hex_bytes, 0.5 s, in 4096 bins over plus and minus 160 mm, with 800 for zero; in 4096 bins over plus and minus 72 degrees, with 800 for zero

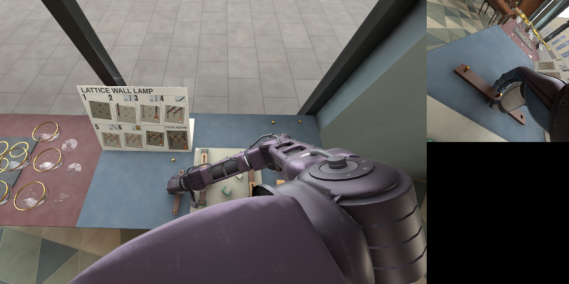R -147 737 143, 0 100 0, -100 0 7, 21, tips 13 24 104, 20 57 105, 5 57 105, -8 34 55, -18 33 50. Base. Head -22 63. Camera 749, 0 89 45, 100 0 0

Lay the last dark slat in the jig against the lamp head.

7FD8037F9800800800F277FF8147FF8007EC8098007E080980B80C7DB7FD8077DD800800800800800
